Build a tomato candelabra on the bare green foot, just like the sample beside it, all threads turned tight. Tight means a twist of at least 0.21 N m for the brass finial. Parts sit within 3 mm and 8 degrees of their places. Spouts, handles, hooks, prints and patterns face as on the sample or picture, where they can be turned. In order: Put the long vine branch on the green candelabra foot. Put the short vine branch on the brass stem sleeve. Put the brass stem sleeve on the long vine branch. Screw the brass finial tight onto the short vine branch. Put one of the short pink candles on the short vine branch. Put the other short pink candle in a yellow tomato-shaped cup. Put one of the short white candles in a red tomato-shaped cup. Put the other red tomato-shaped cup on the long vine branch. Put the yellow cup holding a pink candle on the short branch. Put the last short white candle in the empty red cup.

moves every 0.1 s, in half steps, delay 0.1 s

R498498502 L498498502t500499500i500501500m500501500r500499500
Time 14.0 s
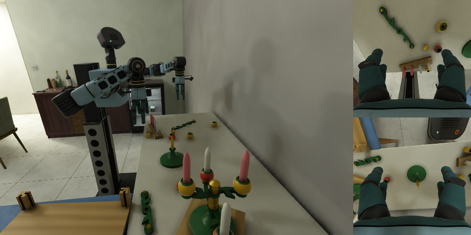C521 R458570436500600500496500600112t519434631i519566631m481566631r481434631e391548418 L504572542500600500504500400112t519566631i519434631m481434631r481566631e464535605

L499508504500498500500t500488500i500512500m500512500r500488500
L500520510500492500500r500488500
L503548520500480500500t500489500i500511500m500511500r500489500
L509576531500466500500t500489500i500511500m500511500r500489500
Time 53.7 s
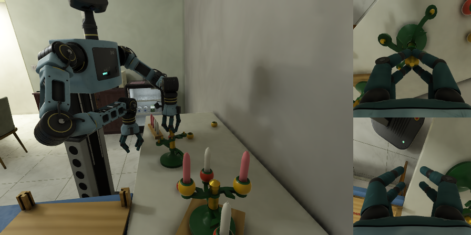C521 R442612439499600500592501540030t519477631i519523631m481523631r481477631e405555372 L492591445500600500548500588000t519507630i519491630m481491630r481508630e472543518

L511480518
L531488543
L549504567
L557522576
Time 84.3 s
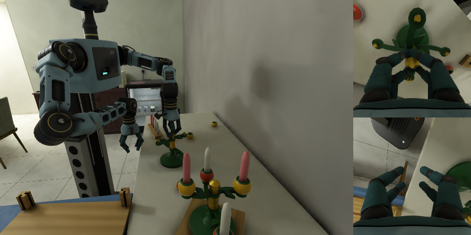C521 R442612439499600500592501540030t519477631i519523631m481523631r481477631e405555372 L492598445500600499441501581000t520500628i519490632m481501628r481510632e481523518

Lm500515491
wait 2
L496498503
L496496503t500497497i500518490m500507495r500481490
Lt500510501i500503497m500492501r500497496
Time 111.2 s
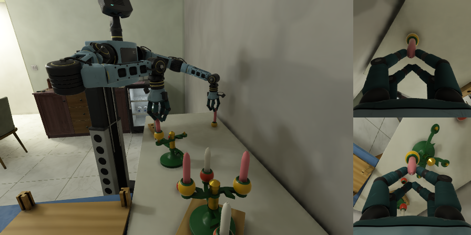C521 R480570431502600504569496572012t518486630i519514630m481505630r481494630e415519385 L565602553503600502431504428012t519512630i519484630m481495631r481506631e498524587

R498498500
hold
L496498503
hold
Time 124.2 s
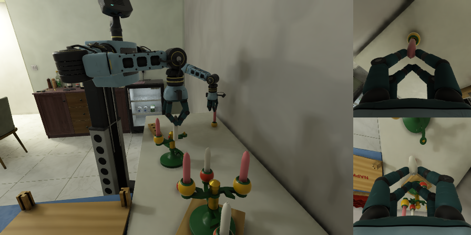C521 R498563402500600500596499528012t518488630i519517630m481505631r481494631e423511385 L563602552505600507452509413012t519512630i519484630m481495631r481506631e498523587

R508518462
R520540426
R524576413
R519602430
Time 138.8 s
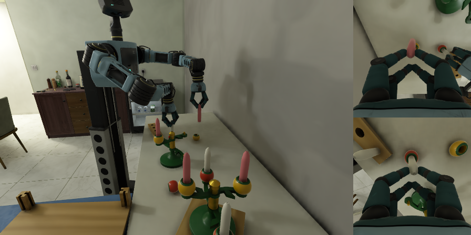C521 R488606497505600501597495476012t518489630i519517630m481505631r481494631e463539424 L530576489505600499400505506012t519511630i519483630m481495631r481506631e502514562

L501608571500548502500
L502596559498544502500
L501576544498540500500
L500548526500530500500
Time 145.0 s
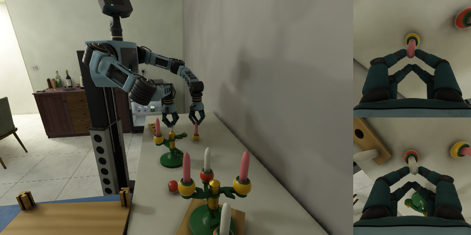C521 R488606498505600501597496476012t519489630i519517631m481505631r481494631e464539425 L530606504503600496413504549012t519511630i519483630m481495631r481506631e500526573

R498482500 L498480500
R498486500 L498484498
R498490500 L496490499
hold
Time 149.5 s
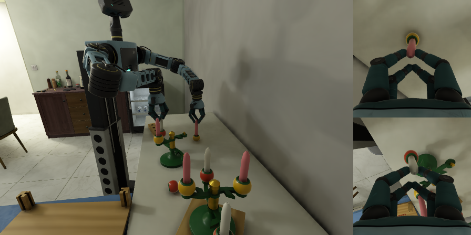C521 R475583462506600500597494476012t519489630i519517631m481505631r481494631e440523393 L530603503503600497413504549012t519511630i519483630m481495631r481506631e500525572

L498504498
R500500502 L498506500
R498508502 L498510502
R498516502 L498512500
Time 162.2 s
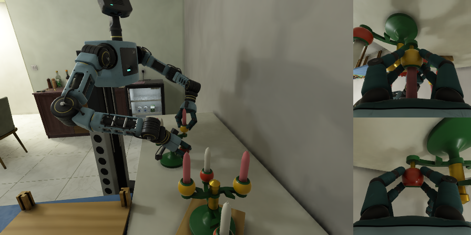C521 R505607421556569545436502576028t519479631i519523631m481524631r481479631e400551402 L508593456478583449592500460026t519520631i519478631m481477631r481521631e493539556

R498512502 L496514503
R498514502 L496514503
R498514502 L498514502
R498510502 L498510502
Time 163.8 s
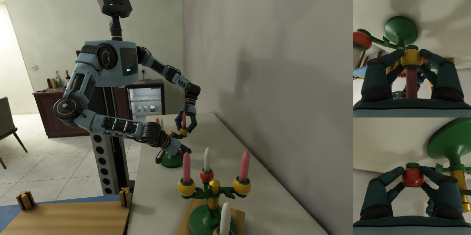C521 R505611421556569546436502576032t519477631i519525631m481526631r481477631e401553404 L508597456478583448592500460030t519522631i519476631m481475631r481523631e492540555

R491486497t500490500i500508500m500508500r500490500 L501490508t499522500i500480500m500479500r500520500
R482472491t500494500i500505500m500504500r500494500 L502482514t499515500i500486500m500486500r500515500
R478452487498502502500t500499500i500501500 L505472519
R477432485495504505500 L508464527t500501500m500499500
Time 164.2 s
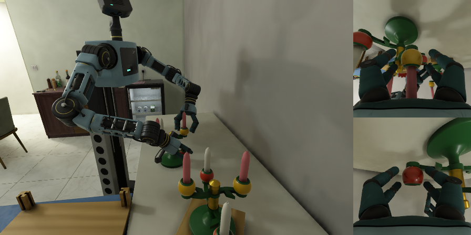C521 R504609420556569545436502577051t519466631i519533631m481534631r481467631e399551403 L509596457478583449592500460067t518542631i519459631m481458632r481540631e493540556

R487404492492510511500 L517462540
R494380501487516518500 L523464555
R500364510484522525500 L532466570
R501360518481526530500 L542466580
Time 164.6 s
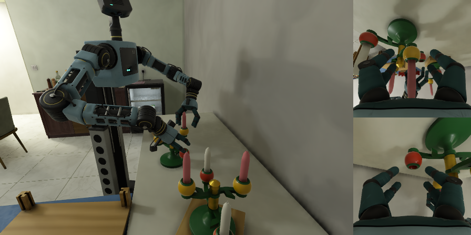C521 R502594418554574539440502580051t519467631i519533631m481534631r481467631e396542396 L511590462478583448592500460070t518543631i519457631m481457631r481543631e495538562

R497368531482530535500 L548466583
R491382544480532540500 L554468582
R482406564482534541500 L558468582498500502500
R477426583482534541500 L558470580
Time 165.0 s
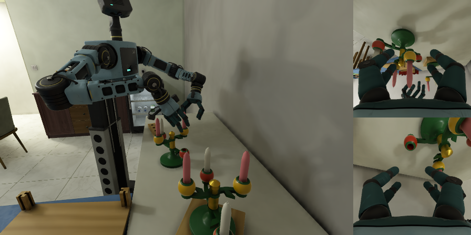C521 R501572422543588522454500589051t519467631i519533631m481534631r481467631e404530389 L519584476478583448592499460070t518543631i519457631m481457631r481543631e496535573

R469452606486530539500 L557470574498498500500
R464470624488526536500e633540543 L549474567
R459488634492520528500e618516539 L539480552
R458500637495514519500e607496537 L524486537
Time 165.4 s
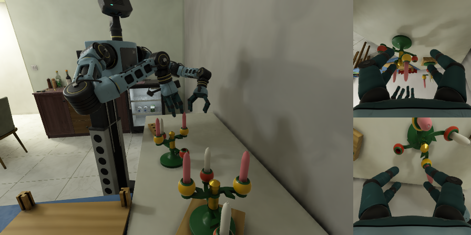C521 R496563437524597507472500596051t519467631i519533631m481534631r481467631e424537393 L529579488478582447592499461070t518543631i519457631m481457631r481543631e497532580

R455512635498510514500e595488535 L511492518
R455520633500508510500e594484543
R455526633500508510500e593484550
R455530633500508510500e597482559
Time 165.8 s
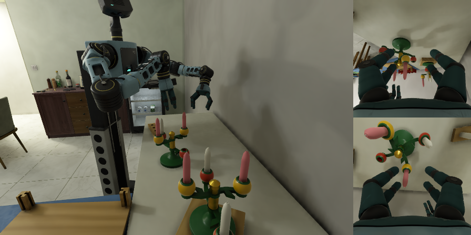C521 R489564460515599503480500598051t519467631i519533631m481534631r481467631e441536399 L533578493478582447592499461070t518543631i519457631m481457631r481543631e497531582

R455530633500508510500e599476571
R455532633500508510500e598470581
R455536631500510510500e592468590 L498498502
R456544627500510510500e575490601
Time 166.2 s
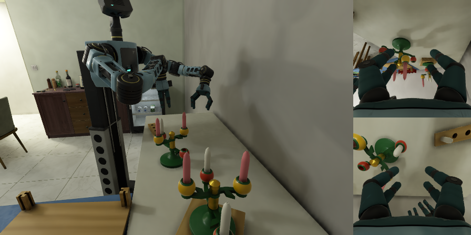C521 R482569482510599501486501599051t519467631i519533631m481534631r481467631e457532410 L533578493478582447592500461070t518543631i519457631m481457631r481543631e497531582

R458560616500510510500e551518603
R461578608500510510500e528540599
R464598589502510510500
R467610572501508508500
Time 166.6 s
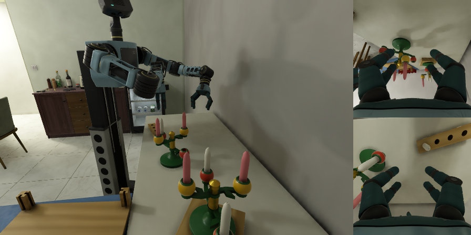C521 R475579503504600499493501600051t519467631i519533631m481534631r481467631e468533428 L533578493478582447592500461070t518543631i519457631m481457631r481543631e497531582

R476608549503506506500
R483598531
R490570514502502502500
R495544505
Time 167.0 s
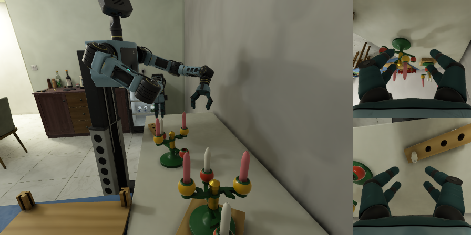C521 R471597513500600499498501600051t519467631i519533631m481534631r481467631e467542437 L533578493478582447592499461070t518543631i519457631m481457631r481543631e497531582

R496520501
R498508500
hold
hold
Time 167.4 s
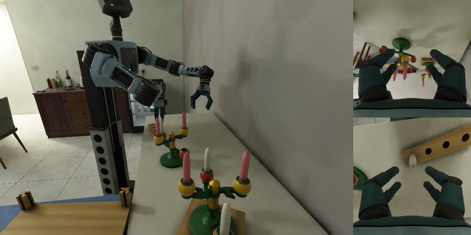C521 R470603514500600500498500600051t519467631i519533631m481534631r481467631e465544438 L533578493478582447592499461070t518543631i519457631m481457631r481543631e497531582

hold
hold
R498500498
R497500496 L497498496
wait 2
L496500499
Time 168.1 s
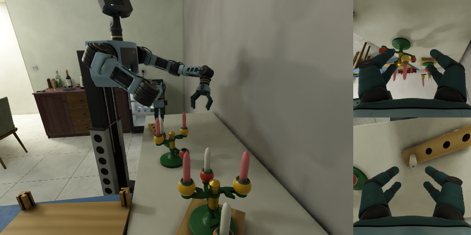C521 R470603513500600500498500600051t519467631i519533631m481534631r481467631e465544437 L533578493478582447592499461070t518543631i519457631m481457631r481543631e497531582

hold
hold
R498510502t500505500i500495500m500495500r500505500
R497522505
R497536505t500505500i500495500m500495500r500505500 L498498498
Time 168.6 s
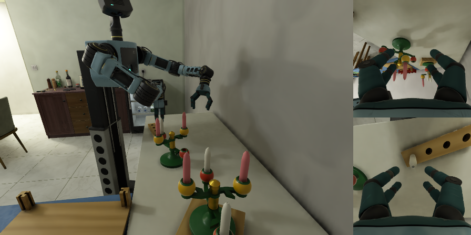C521 R470604514500600500498500600046t519469631i519531631m481532631r481469631e465544438 L533578493478582447592499461070t518543631i519457631m481457631r481543631e497531582

R496540503t500505500i500495500m500494500r500505500
R498536500t500505500i500495500m500494500r500505500
R498526498t500505500i500494500m500494500r500505500
R498514498t500505500i500494500m500494500r500505500
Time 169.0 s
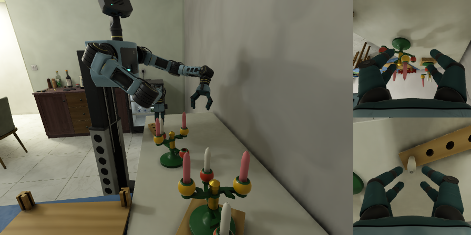C521 R470610514500600500498500600034t519475631i519526631m481525631r481475631e464546439 L533578493478582447592499461070t518543631i519457631m481457631r481543631e497531582

R498506498t500505500i500494500m500494500r500505500
Rt500505500i500494500m500494500r500505500
Rt500505500i500494500m500494500r500505500
Rt500505500i500494500m500494500r500505500
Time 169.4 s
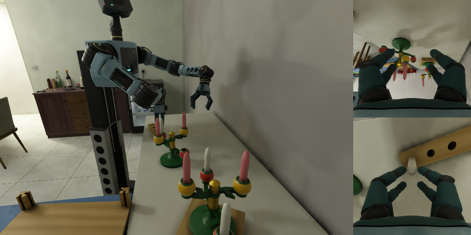C521 R470612514500600500498500600021t519481631i519519631m481518631r481480631e463547439 L533578493478582447592499461070t518543631i519457631m481457631r481543631e497531582

Rt500505500i500494500m500494500r500505500
Rt500505500i500494500m500494500r500505500
Rt500499500i500500499m500494500r500505500
Ri500500499m500494500r500505500
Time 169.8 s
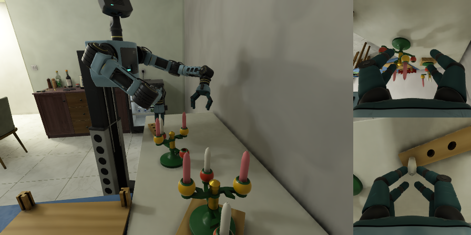C521 R470612514500600500498500600014t519485632i519515632m481512632r481486631e463547439 L533578493478582447592499461070t518543631i519457631m481457631r481543631e497531582

Rm500494500r500505500
Rr500505500
Rr500505500
Rr500505500
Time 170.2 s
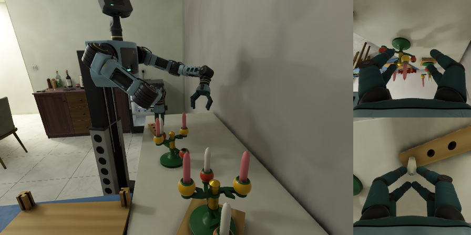C521 R470612514500600500498500600017t519483631i519516631m481506632r481491631e463547439 L533578493478582447592499461070t518543631i519457631m481457631r481543631e497531582

Rt500504499i500495498m500494497r500504498
Rt500508497i500489496m500488494r500509495
R498498500t500511496i500483493m500482491r500515492
R498486500m500483491r500515492
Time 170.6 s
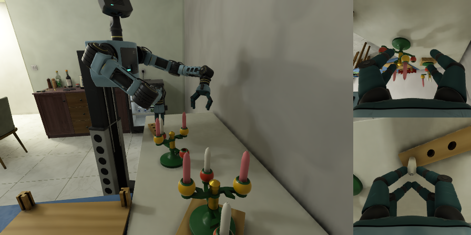C521 R470612514500600500498500600013t519485631i519515631m481505631r481493631e463547439 L533578493478582447592499461070t518543631i519457631m481457631r481543631e497531582

R498472500i500484493
R498454498t500510496
R498440498
R499418496
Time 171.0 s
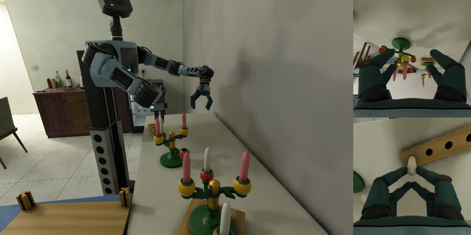C521 R470607514500600500498500600012t519486630i519514631m481504631r481493631e464546438 L533578493478582447592499461070t518543631i519457631m481457631r481543631e497531582

R501398496
R502382489
R505372483e529446489
R511372470e536416474
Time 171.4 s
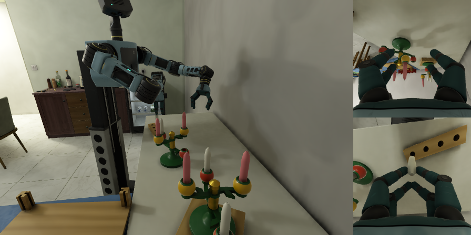C521 R471589513500600500498500600012t519486630i519514631m481504631r481493631e467541437 L533578493478582447592499461070t518543631i519457631m481457631r481543631e497531582

R519376454e536392458
R526388435e518400438
R533398418e498412425
R539418402498500500500e479422410
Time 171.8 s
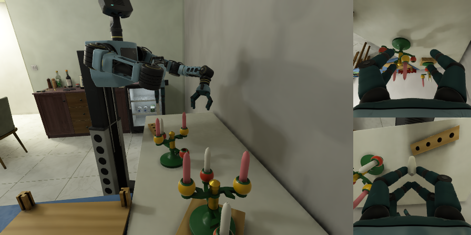C521 R474568505500600500498500600012t519486630i519514631m481504631r481493631e472526431 L533578493478582447592499461070t518543631i519457631m481457631r481543631e497531582

R543434392e464436407
R546454383
R549468378
R553478376
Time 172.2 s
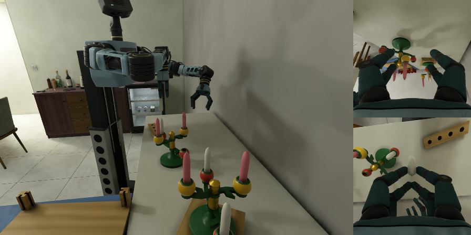C521 R482558486500600500498500600012t519486630i519514631m481504631r481493631e467515415 L533578493478582447592499461070t518543631i519457631m481457631r481543631e497531582

R552484374
R552490374
R552494374
R555498376
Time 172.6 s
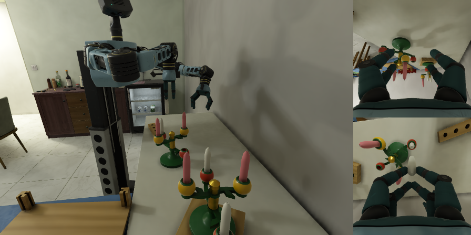C521 R491555465500600500497500600012t519486630i519514631m481504631r481493631e455512401 L533578493478582447592499461070t518543631i519457631m481457631r481543631e497531582

R555502376
R555508376
R555516376
R553532380
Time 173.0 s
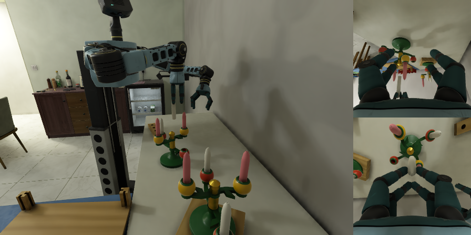C521 R501556444500600500497500600012t519486630i519514631m481504631r481493631e445512394 L533578493478582447592499461070t518543631i519457631m481457631r481543631e497531582

R549552389e482504491
R540580410e485516494
R529598432e494528501
R516602459e497536505
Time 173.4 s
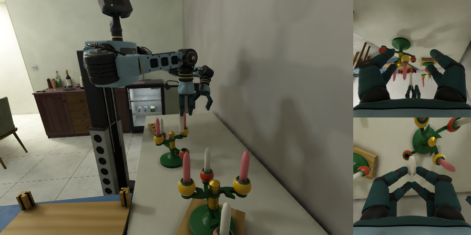C521 R509565426499600500498500600012t519486630i519514631m481504631r481493631e441513391 L533578492478582447592499461070t518543631i519457631m481457631r481543631e497531582

R506592477
R501564492
R500540498498500498500
R498518500
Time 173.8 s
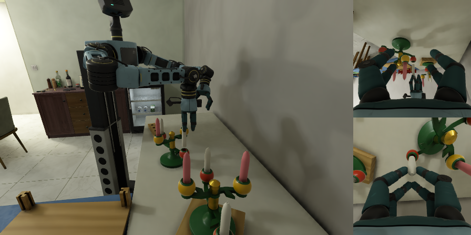C521 R511580422500600500498500600012t519486630i519514631m481504631r481493631e440518392 L533578492478582447592499461070t518543631i519457631m481457631r481543631e497531582

hold
hold
R498500502
hold
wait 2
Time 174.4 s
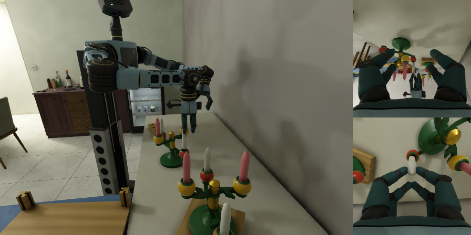C521 R511582421500600499498501600012t519486630i519514631m481504631r481493631e440519392 L533578492478582447592499461070t518543631i519457631m481457631r481543631e497531582

hold
R497498505
hold
hold
R498498502
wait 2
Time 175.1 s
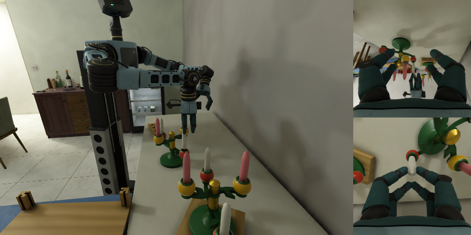C521 R511582422500600499498501600012t519486630i519514631m481504631r481493631e440519392 L533578492478582447592499461070t518543631i519457631m481457631r481543631e497531582

R498500502
R497504505
R497508505
R497512505
R498512502
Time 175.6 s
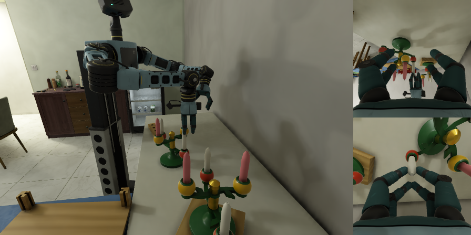C521 R511583422500600499498501600012t519486630i519514631m481504631r481493631e440519392 L533578492478582447592499461070t518543631i519457631m481457631r481543631e497531582

R498514502
R498514502
R498516502
R498518500
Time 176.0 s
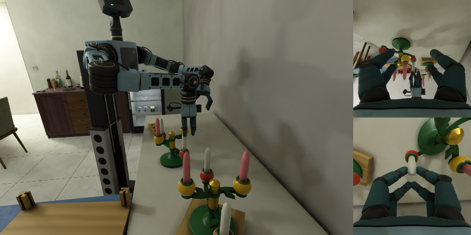C521 R511585422500600499498501600012t519486630i519514631m481504631r481493631e441520393 L533578492478582447592499461070t518543631i519457631m481457631r481543631e497531582

R498518500
R498516500
R498512502
R498508502
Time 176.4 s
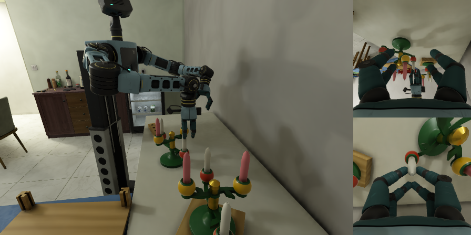C521 R511588422500600499498501600012t519486630i519514631m481504631r481493631e441521393 L533578492478582447592499461070t518543631i519457631m481457631r481543631e497531582

R498506502
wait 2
R498502500t500505499i500492497m500492496r500508497
R498500500t500501500i500501500m500501500r500501500
Rt500498500i500502500m500502500r500498500
Rt500496500i500504500m500504500r500496500
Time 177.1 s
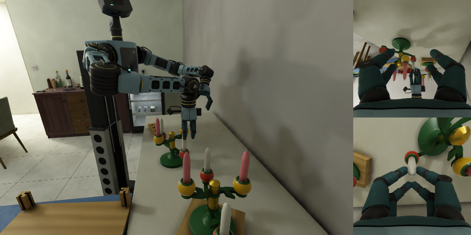C521 R511589422500600499497501600014t519485631i519515631m481505631r481493631e441522393 L533578493478582447592499461070t518543631i519457631m481457631r481543631e497531582

R496498503t500489500i500510500m500515500r500485500
R496494503t500476500i500523500m500529500r500474500
R496486503t500482500i500518500m500527500r500476500
R498472502t500490500i500512500
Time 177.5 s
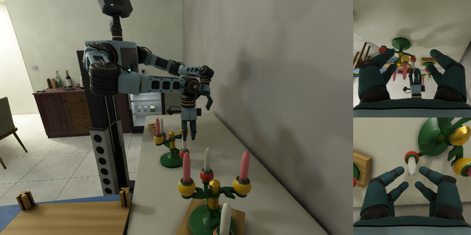C521 R511589422500600499498501600036t519473631i519525631m481519632r481480632e441522393 L533578492478582447592500461070t518543631i519457631m481457631r481543631e497531582

R498448500r500492499
R498424498
R494408487r500498500
R486402474
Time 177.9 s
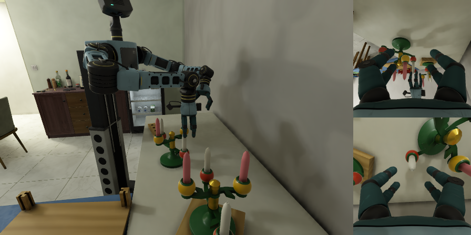C521 R511581422500600499498501600058t519463631i519537631m481536631r481464631e440519392 L533578492478582447592500461070t518543631i519457631m481457631r481543631e497531582

R477412449
R469426432
R465446421
R465460421
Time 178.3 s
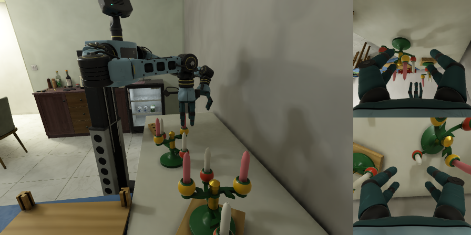C521 R508566415501600499498501600058t519463631i519537631m481537631r481463631e435514389 L533578493478582447592500461070t518543631i519457631m481457631r481543631e497531582

R471474436
R480484455
R488490478
hold
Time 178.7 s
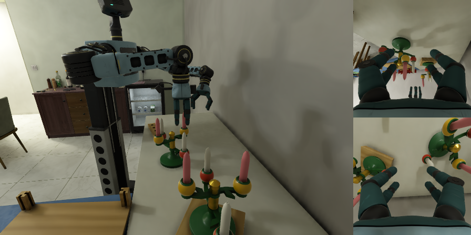C521 R503561403500600500497500600058t519463631i519537631m481537631r481463631e428511386 L533578492478582447592499461070t518543631i519457631m481457631r481543631e497531582

hold
hold
hold
hold
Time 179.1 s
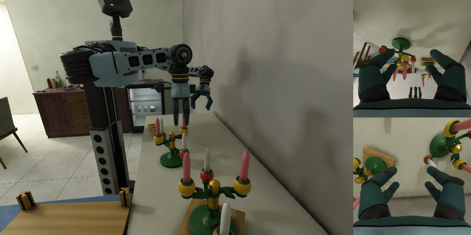C521 R502560401500600499498501600058t519463631i519537631m481537631r481463631e427511386 L533578492478582447592500461070t518543631i519457631m481457631r481543631e497531582

hold
hold
hold
hold
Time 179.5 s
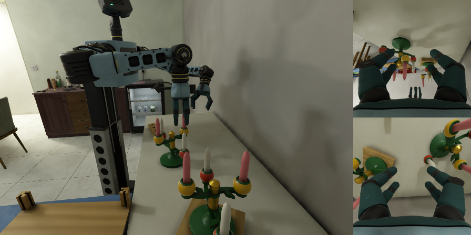C521 R502560401500600499498501600058t519463631i519537631m481537631r481463631e427511386 L533578492478582447592499461070t518543631i519457631m481457631r481543631e497531582

hold
hold
hold
hold
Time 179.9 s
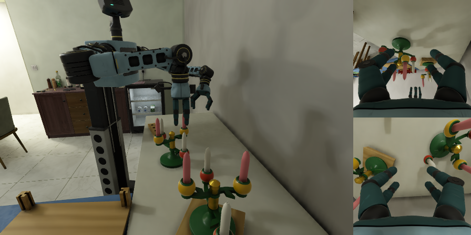C521 R502560401500600499498501600058t519463631i519537631m481537631r481463631e427511386 L533578492478582447592500461070t518543631i519457631m481457631r481543631e497531582

done
